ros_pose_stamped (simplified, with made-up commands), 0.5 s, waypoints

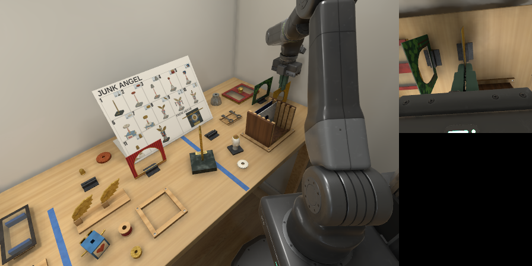R -63 -610 962, 0 -1 -100, -59 81 0, 2. Base. Camera 339 221 1454, -1 -76 -65, -100 7 -7
pose: {position: {x: -0.0627, y: -0.6100, z: 0.9618}, orientation: {x: 0.310, y: -0.951, z: 0.002, w: 0.002}}
gripper: {position: 0.0017}
base: {forward: 0.0000, left: 0.0000, turn_left: 0.000}

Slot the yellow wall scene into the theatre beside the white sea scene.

pose: {position: {x: -0.0455, y: -0.6010, z: 1.0342}, orientation: {x: 0.310, y: -0.951, z: 0.003, w: 0.004}}
gripper: {position: 0.0028}
base: {forward: 0.0001, left: 0.0002, turn_left: 0.000}
